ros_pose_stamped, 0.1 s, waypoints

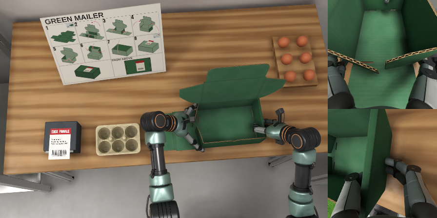R 585 -127 38, 44 36 -82, 18 -93 -31, 6, tips 0 -10 142, 12 13 145, -12 13 145. L 598 92 30, 1 -76 -66, -100 3 -5, 126, tips 0 87 138, 12 -94 134, -12 -85 140. Base. Camera 296 260 1322, 29 -3 -96, -9 -100 0
right_pose: {position: {x: 0.5851, y: -0.1272, z: 0.0380}, orientation: {x: -0.954, y: -0.048, z: -0.240, w: 0.174}}
right_gripper: {position: 0.0058}
right_thumb: {thumb_x: 0.0000, thumb_y: -0.0099, thumb_z: 0.1424}
right_index: {index_x: 0.0115, index_y: 0.0130, index_z: 0.1446}
right_middle: {middle_x: -0.0115, middle_y: 0.0130, middle_z: 0.1445}
left_pose: {position: {x: 0.5982, y: 0.0918, z: 0.0300}, orientation: {x: 0.628, y: -0.658, z: 0.304, w: 0.282}}
left_gripper: {position: 0.1261}
left_thumb: {thumb_x: 0.0000, thumb_y: 0.0873, thumb_z: 0.1376}
left_index: {index_x: 0.0115, index_y: -0.0939, index_z: 0.1343}
left_middle: {middle_x: -0.0115, middle_y: -0.0849, middle_z: 0.1397}
base: {forward: 0.0000, left: 0.0000, turn_left: 0.000}

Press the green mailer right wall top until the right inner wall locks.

right_pose: {position: {x: 0.5845, y: -0.1253, z: 0.0343}, orientation: {x: -0.954, y: -0.049, z: -0.236, w: 0.177}}
right_gripper: {position: 0.0000}
right_thumb: {thumb_x: 0.0000, thumb_y: 0.0021, thumb_z: 0.1360}
right_index: {index_x: 0.0115, index_y: -0.0029, index_z: 0.1380}
right_middle: {middle_x: -0.0115, middle_y: -0.0014, middle_z: 0.1385}
left_pose: {position: {x: 0.5945, y: 0.1189, z: 0.0520}, orientation: {x: 0.624, y: -0.662, z: 0.307, w: 0.279}}
left_thumb: {thumb_x: 0.0000, thumb_y: 0.1014, thumb_z: 0.1257}
left_index: {index_x: 0.0115, index_y: -0.1036, index_z: 0.1273}
left_middle: {middle_x: -0.0115, middle_y: -0.1018, middle_z: 0.1289}
base: {forward: 0.0000, left: 0.0000, turn_left: -0.001}
